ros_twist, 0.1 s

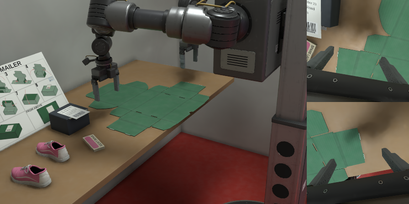R 492 -295 119, 0 0 -100, -2 -100 0, 110. L 599 208 122, 0 0 -100, -2 -100 0, 110. Base. Camera -397 1262 730, 53 -74 -42, -82 -57 -5

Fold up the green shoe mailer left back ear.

right_twist: {linear: {x: 0.006, y: 0.000, z: -0.077}, angular: {x: 0.00, y: 0.00, z: 0.00}}
right_gripper: {position: 0.110}
left_twist: {linear: {x: 0.008, y: 0.003, z: -0.076}, angular: {x: 0.00, y: 0.00, z: 0.00}}
left_gripper: {position: 0.110}
cmd_vel: {linear: {x: 0.000, y: 0.000}, angular: {z: 0.00}}
